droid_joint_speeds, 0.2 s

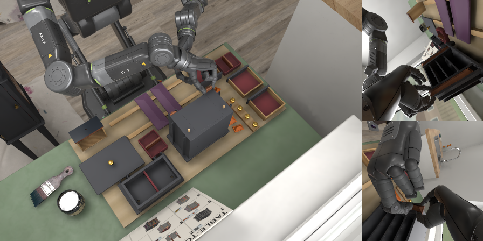R joints 81 14 -64 84 65 -62 -38, 588 70 1000, 57 0 -82, -1 100 0, 10, tips 15 30 124, 15 65 125, 7 45 63, -10 42 56, -22 42 51. L joints 24 26 -30 125 21 -37 -74, 527 71 991, 100 0 -4, 0 100 0, 36, tips 14 -21 124, 24 -73 126, 6 -72 125, -10 -40 65, -22 -39 60. Torso joints 255. Base. Camera 967 -325 1887, -34 26 -90, 59 81 1

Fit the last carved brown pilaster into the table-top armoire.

[0.00, 0.00, 0.00, 0.00, 0.00, 0.00, 0.00, 1.00, -0.001, -0.015, 0.008, -0.003, 0.021, 0.008, 0.000, 0.000, 0.000, -0.001, 0.006, -0.004, 0.000, 0.000, 0.000, 0.00, 0.00, 0.00, 0.00, 0.00, 0.00, 0.00, 0.56, 0.004, 0.027, 0.000, 0.000, -0.025, 0.000, 0.000, -0.029, 0.000, 0.000, 0.000, 0.000, 0.000, 0.000, 0.000, 0.000, 0.000, 0.000, 0.00]
